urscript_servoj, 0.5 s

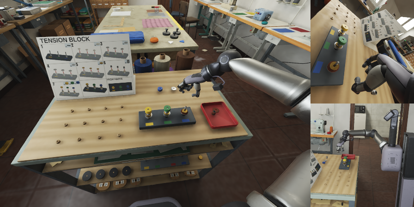R joints 135 60 49 93 -46 -59 -36, 510 -203 100, -5 4 -100, 58 82 1, 21, tips 13 15 91, 14 61 91, 5 36 62, -8 34 55. Torso joints 618. Base. Head -7 47. Camera 130 -12 471, 68 -8 -73, -12 -99 0
servoj([2.3592, 1.0515, 0.8539, 1.6161, -0.7959, -1.0343, -0.6292])
rq_move(190)
set_thumb([0.013, 0.015, 0.091])
set_index([0.014, 0.061, 0.091])
set_middle([0.005, 0.036, 0.062])
set_ring([-0.008, 0.034, 0.055])
set_torso([0.618])
set_base([0.000, 0.000, 0.0000])
set_head([-0.1194, 0.8189])

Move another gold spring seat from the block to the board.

servoj([2.4106, 1.1307, 0.8550, 1.7822, -0.7648, -1.1158, -0.6883])
rq_move(196)
set_thumb([0.013, 0.017, 0.091])
set_index([0.014, 0.060, 0.092])
set_middle([0.005, 0.037, 0.062])
set_ring([-0.008, 0.034, 0.056])
set_base([0.000, 0.000, 0.0001])
